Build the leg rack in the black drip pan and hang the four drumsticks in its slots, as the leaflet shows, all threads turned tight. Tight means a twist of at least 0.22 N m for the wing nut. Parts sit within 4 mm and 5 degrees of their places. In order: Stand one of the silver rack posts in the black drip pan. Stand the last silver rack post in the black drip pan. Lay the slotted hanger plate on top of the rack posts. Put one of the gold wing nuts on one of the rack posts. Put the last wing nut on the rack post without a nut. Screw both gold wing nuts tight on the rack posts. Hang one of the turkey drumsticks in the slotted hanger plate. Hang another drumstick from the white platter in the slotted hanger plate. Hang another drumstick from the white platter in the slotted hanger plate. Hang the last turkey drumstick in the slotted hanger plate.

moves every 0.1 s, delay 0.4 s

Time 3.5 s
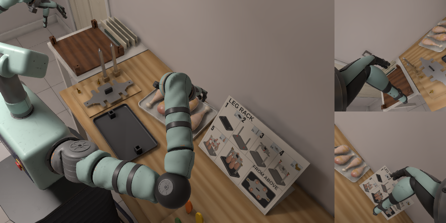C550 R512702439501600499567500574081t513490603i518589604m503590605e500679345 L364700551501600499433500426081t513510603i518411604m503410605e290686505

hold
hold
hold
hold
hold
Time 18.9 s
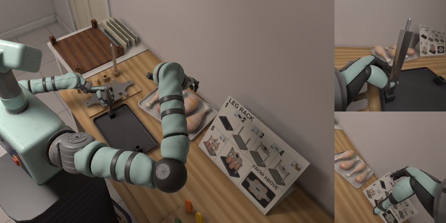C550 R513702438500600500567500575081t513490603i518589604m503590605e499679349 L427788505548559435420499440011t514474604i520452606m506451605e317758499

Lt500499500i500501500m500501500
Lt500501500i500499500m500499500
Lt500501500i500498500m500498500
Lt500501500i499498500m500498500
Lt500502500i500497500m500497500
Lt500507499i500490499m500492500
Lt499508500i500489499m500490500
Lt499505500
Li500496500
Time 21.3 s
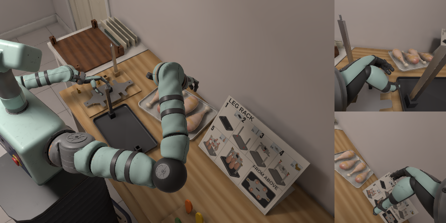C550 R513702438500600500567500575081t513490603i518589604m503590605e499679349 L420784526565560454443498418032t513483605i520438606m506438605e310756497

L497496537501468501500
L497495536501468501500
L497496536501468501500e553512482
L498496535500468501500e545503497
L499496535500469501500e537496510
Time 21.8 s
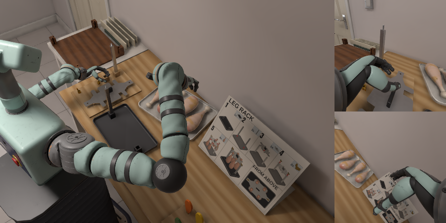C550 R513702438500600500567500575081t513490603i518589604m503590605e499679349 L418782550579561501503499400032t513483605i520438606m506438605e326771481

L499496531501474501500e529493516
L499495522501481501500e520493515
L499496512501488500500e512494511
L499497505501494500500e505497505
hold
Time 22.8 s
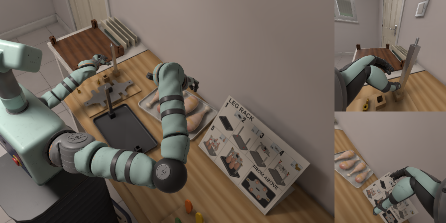C550 R513702438500600500567500575081t513490603i518589604m503590605e499679349 L417780572563562547559500419032t513483605i520438606m506438605e350771483

L502501502
L504504505e500496509
L507506507500501500500
L509508509
L510509509
L509508508
L507506506
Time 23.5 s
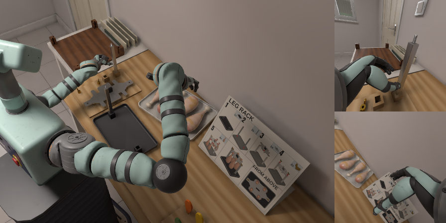C550 R513702438500600500567500575081t513490603i518589604m503590605e499679349 L420782574564562546559500419032t513483605i520438606m506438605e351769486

L504503503500500499500
hold
L499499500
Lt500497500i500504500m500503500
Lt500494500i500506500m500505500
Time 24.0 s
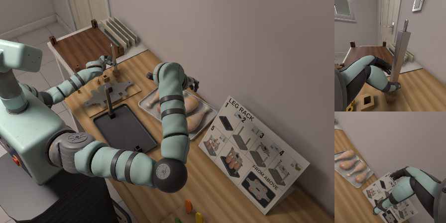C550 R513702438500600500567500575081t513490603i518589604m503590605e499679349 L425787578564562546558500419032t513483605i520438606m506438605e355767489

Li500506500m500505500
Lt500495500i500506500m500505500
Lt500495500i500506500m500505500
Lt500496500i500506500m500505500
Lt500495500i500506500m500506500
Lt500499500i500503500m500506500
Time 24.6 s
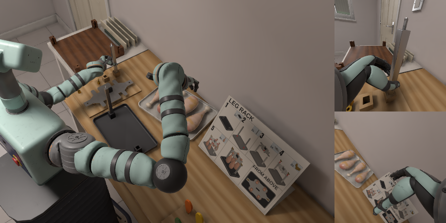C550 R513702438500600500567500575081t513490603i518589604m503590605e499679349 L425787578564562546558500419022t513478605i520444606m506443605e355767489

Lt500498499i500503499m500501499
Lt500491497i499505498m499503498
Lt501483494i499508497m499505497
Lt502479492i498510496m499508496
Lt502480493
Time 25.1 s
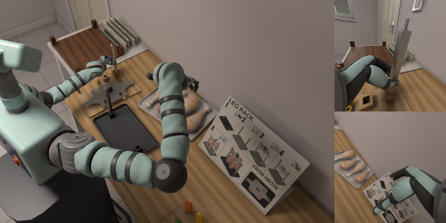C550 R513702438500600500567500575081t513490603i518589604m503590605e499679349 L425787578564562546558500419013t513475605i520449606m506449606e355767489

Lm500509496
hold
hold
L499494500
L499488500
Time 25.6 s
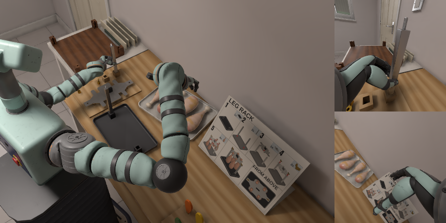C550 R513702438500600500567500575081t513490603i518589604m503590605e499679349 L425787578564562546558500419011t513473604i520450605m505449605e355767489

L498481500
L498475499500501500500e499498504
L500473495500502500500e499498504
L502474490500503500500
L507478476499509501500
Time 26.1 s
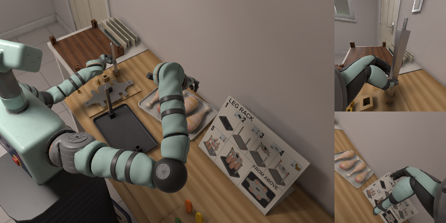C550 R513702438500600500567500575081t513490603i518589604m503590605e499679349 L424783579564562546558500419011t513473604i520450605m506449605e356767489

L512482461499515501500
L515485451498518501500e485507491
L517486446498520501500e484505493
L517486445497521501500e489505493
L518486444497521501500e490503497
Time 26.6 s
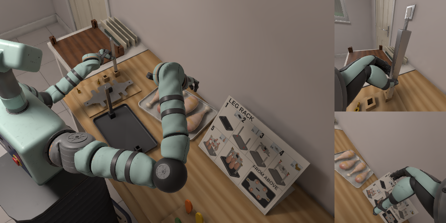C550 R513702438500600500567500575081t513490603i518589604m503590605e499679349 L428771568569563536547500412011t512473604i520450605m506449605e354769487

L518488444497521502500e493501499
L519488445497522502500
L519490445497522501500t504481493
L518493444498521501500
L518497444498521502500e505501498
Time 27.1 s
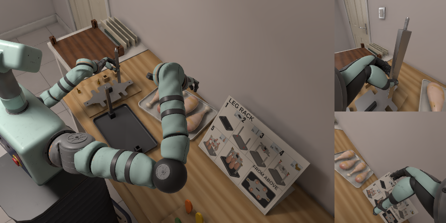C550 R513702438500600500567500575081t513490603i518589604m503590605e499679349 L439763534575567502507496400011t512473604i520450605m506449605e348771484

L519500444498522502500e504498506
L520503444498522502500e504495511
L519506445498521503500e507494510
L519509444498521503500e511496504
L519509443499521502500e515496503
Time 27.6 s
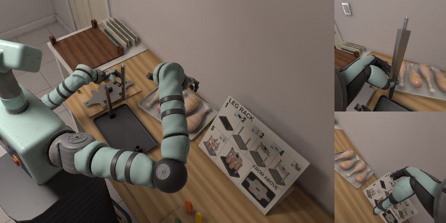C550 R513702438500600500567500575081t513490603i518589604m503590605e499679349 L448762505568569475471493404011t513473604i520450605m506450605e350771482

L520509443499521502500e518491513
L519509445499521503500e522489514
L517510450498519503500e523486515
L515511456498517502500e522484517
L511514468499512501500e517486515
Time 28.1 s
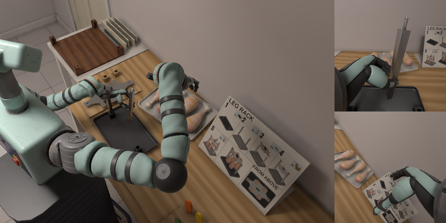C550 R513702438500600500567500575081t513490603i518589604m503590605e499679349 L459767473550571450438489423011t513473604i520450605m506450605e357768486

L506515480499508501500e510492507
L502512490e503498501
L499508497500501500500
L498504500
hold
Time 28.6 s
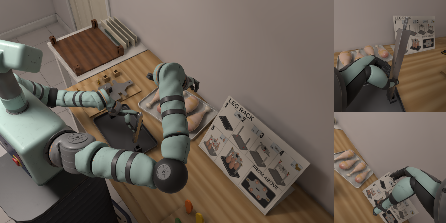C550 R513702438500600500567500575081t513490603i518589604m503590605e499679349 L466774452531572438420485442011t513473604i520450605m506450605e366762492

L499499500
hold
hold
L500500500
L501502500500499500500
L502502500500498500500
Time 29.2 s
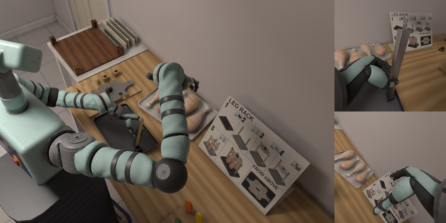C550 R513702438500600500567500575081t513490603i518589604m503590605e499679349 L466777451531572438419485443011t513473604i520450605m506450605e366763492

L501503500
L500503500501499499500
L501502500
L502500500
L502499499
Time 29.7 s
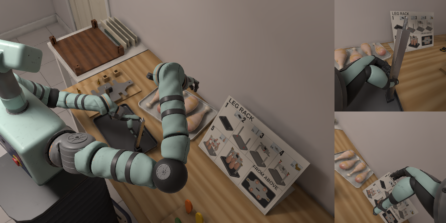C550 R513702438500600500567500575081t513490603i518589604m503590605e499679349 L467779451532572438420485442011t513473604i520450605m506450605e366763491

L502499499
L503499499
L503499499
L502500500
L499501500499500499500
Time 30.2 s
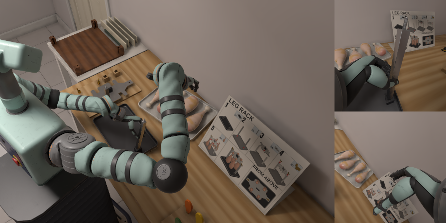C550 R513702438500600500567500575081t513490603i518589604m503590605e499679349 L469780451533572439420486441011t513473604i520450605m506450605e367763490

L496501500499500497500t501481493m499507497
L494501501499500495500
L493500501499500495500
L492500501499500495500
L492500501500500495500
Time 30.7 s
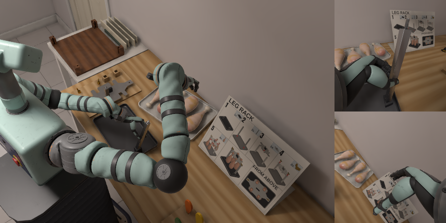C550 R513702438500600500567500575081t513490603i518589604m503590605e499679349 L470781451534571438420487441011t514473604i520450605m506450605e367764489

L493500501499500495500
L493500501499500495500
L493501501499500495500
L493501501499500495500
L493500501499500494500
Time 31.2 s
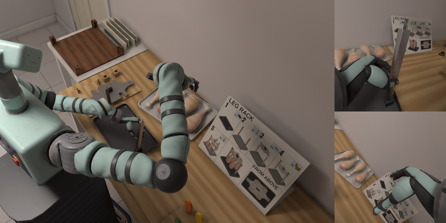C550 R513702438500600500567500575081t513490603i518589604m503590605e499679349 L467782451540567437419493441011t514473604i520450605m506450605e361766489

L494501500
L496503500
L498504500
L499504500
L499504500
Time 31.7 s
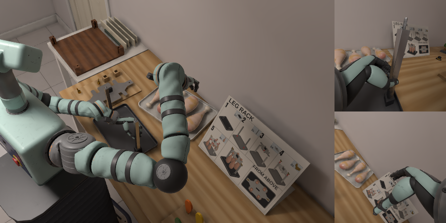C550 R513702438500600500567500575081t513490603i518589604m503590605e499679349 L464783452546562436419500442011t513473604i520450605m506450605e354768488

L499503500
L499503500
L498504500
L498504500
L499503500
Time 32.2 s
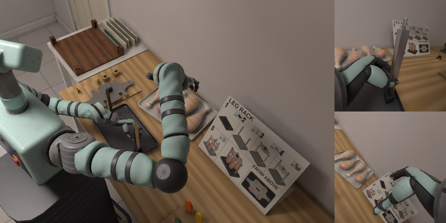C550 R513702438500600500567500575081t513490603i518589604m503590605e499679349 L464786452546562436419500441011t513473604i520450605m506450605e354768487

L499502500
L498501500
L498500500
hold
hold
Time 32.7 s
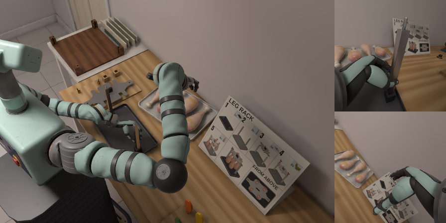C550 R513702438500600500567500575081t513490603i518589604m503590605e499679349 L464788452546562436419500442011t513473604i520450605m506450605e353769487

Lt500486496i499507498m499505498
Lt500496499i500502499m500502499
Lt500501500i500499500m500499500
Lt500501500i500499500m500499500
Lt500502500i500498500m500498500
Lt500502500i500497500m500497500
Lt500506500i500493500m500494500
Lt500508500i500491500m500491500
Lt500506500m500493500
hold
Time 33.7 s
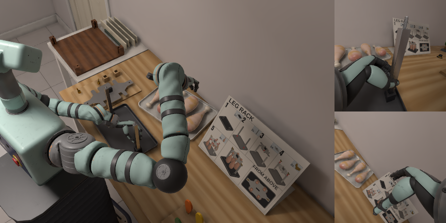C550 R513702438500600500567500575081t513490603i518589604m503590605e499679349 L464789452546562436419500441016t513476605i520448606m506448605e353769487

hold
hold
hold
L496498504
L492497508500499499500
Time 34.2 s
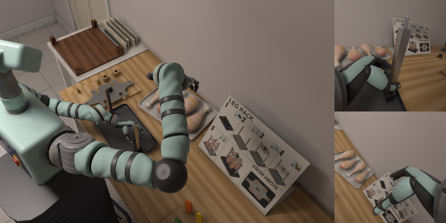C550 R513702438500600500567500575081t513490603i518589604m503590605e499679349 L464789452546562436419500441032t513483605i520438606m506439605e353769487

L488494514
L485490520501501500500t500499500i500501500m500501500e488489523
L487481524503505501500
L491471528505510502500
L496460531509517504500
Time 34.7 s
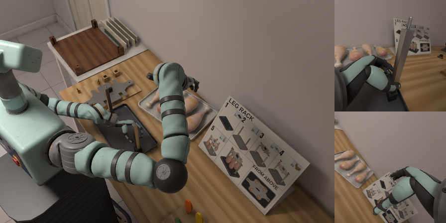C550 R513702438500600500567500575081t513490603i518589604m503590605e499679349 L462788454547562437419500441032t513483605i520438606m506438605e350768489

L498453534512522505500
L498454535512523505500
L496459536512523504500
L491469537513523503500e505448520
L486481538514523502500
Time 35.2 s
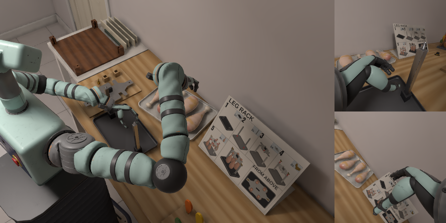C550 R513702438500600500567500575081t513490603i518589604m503590605e499679349 L457774470532570436409502458030t513482605i520439606m506439605e353743517

L481495538513523500500
L477508539513523499500
L474519540513523498500
L471526541513523497500
L469528541513523496500
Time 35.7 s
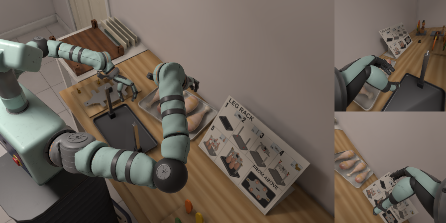C550 R513702438500600500567500575081t513490603i518589604m503590605e499679349 L452759491502586449400502500030t513482605i520439606m506439605e355719528

L469529540513523495500
L469529540513523494500
L469530540513523493500
L469529540512523493500
L471527537511521493500
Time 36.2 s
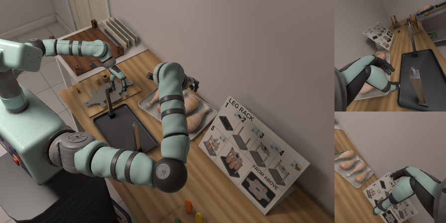C550 R513702438500600500567500575081t513490603i518589604m503590605e499679349 L437772514491596473410503543030t513482605i520439606m506439605e349725527

L478520528508516495500
L486513518506510497500
L494505508504505498500
hold
L499499499
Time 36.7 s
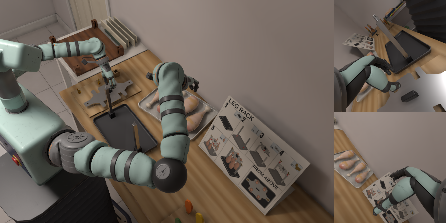C550 R513702438500600500567500575081t513490603i518589604m503590605e499679349 L420789538499600497437502578030t513482605i520439606m506439605e346731525

hold
L499500499
L499503499500500501500
L499507500
L499512501
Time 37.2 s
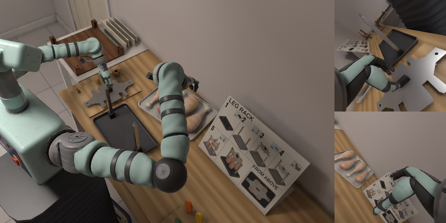C550 R513702438500600500567500575081t513490603i518589604m503590605e499679349 L419791540501600500440500580030t513482605i520439606m506439605e346731525

L499515500
L499516499
L498514500
L499509500
L499505499
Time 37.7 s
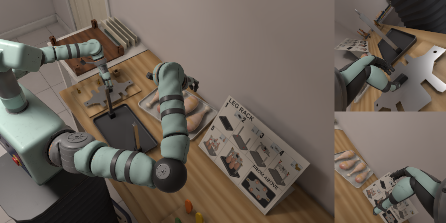C550 R513702438500600500567500575081t513490603i518589604m503590605e499679349 L419796540500600500440500580030t513482605i520439606m506439605e349734523

L499502499
hold
hold
Lt499496500i500504500m500503500
Lt499495500i500506500m500505500
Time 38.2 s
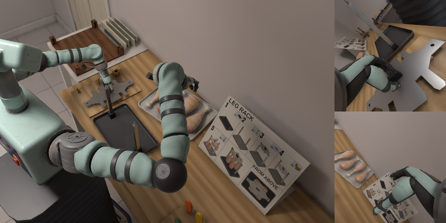C550 R513702438500600500567500575081t513490603i518589604m503590605e499679349 L419802540500600500440500580030t513482605i520439606m506439605e350736522

Lt500495500i500506500
Lt500495500i500506500m500505500
Lt500495500i500506500m500505500
Lt500496500i500506500m500505500
Lt500495500i500502500m500505500
Lt500495500m500505500
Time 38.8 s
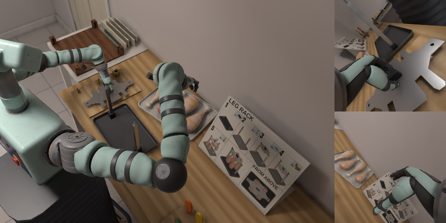C550 R513702438500600500567500575081t513490603i518589604m503590605e499679349 L419802540500600500440500580020t513477605i520445606m506444605e350736522

Lt500495500m500505500
Lt500496499i499504499m500502499
Lt501491496i499507498m499504497
Lt502485494i498509497m499507496
Lt502484494i498509497m499508496
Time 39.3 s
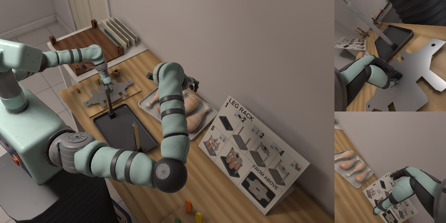C550 R513702438500600500567500575081t513490603i518589604m503590605e499679349 L419802540500600500440500580010t513472605i521449606m506450606e350736522

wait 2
L500494499
L500488499t501484494
L500477500500499500500
L500466499500496500500
L500453497500489500500e479477512
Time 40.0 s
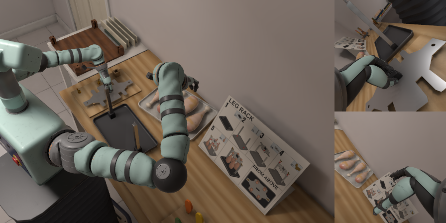C550 R513702438500600500567500575081t513490603i518589604m503590605e499679349 L419802540500600500440500580007t513471604i520451605m505451605e350736522

L500443496500483500500e473471513
L500438495499479500500e472469510
L502435494499477499500e475467508
L503437493500476499500e479466506
L504441490500476500500e482467504
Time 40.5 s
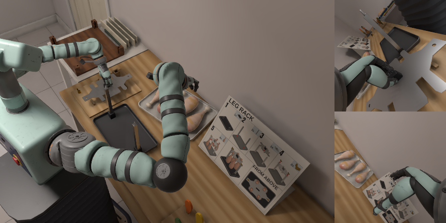C550 R513702438500600500567500575081t513490603i518589604m503590605e499679349 L419785540499600501431499573007t512471604i520451605m505451605e340726527

L506450483499477500500e489469503
L509459475499477500500
L513469466499477500500
L516479458500477500500
L520488450500476500500
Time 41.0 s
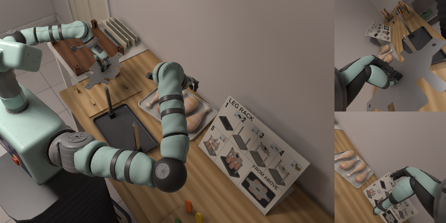C550 R513702438500600500567500575081t513490603i518589604m503590605e499679349 L421753536499600501407499537007t512471604i520451605m505451605e329708530

L522494444499476499500
L523496443499476499500
L523497443499476500500
L522498445499478500500
L519499450500480499500
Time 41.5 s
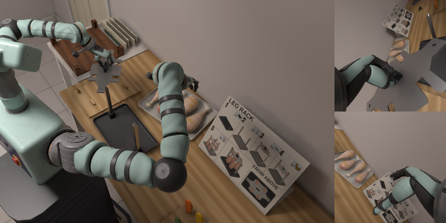C550 R513702438500600500567500575081t513490603i518589604m503590605e499679349 L430742514499600501400499493007t512471604i520451605m505451605e338699532

L515501459500483499500
L511503469499486499500
L506505480499491500500
L502507489500495500500e516506493
L500506496e507509497
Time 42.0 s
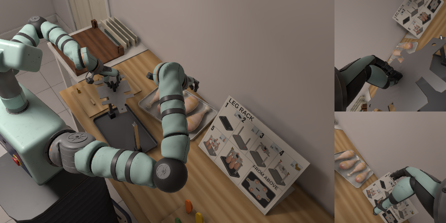C550 R513702438500600500567500575081t513490603i518589604m503590605e499679349 L442742485499600501411500454007t512471604i520451605m505451605e371694527

L498503499e502506499
L498500499e500502500
Le500501500
hold
hold
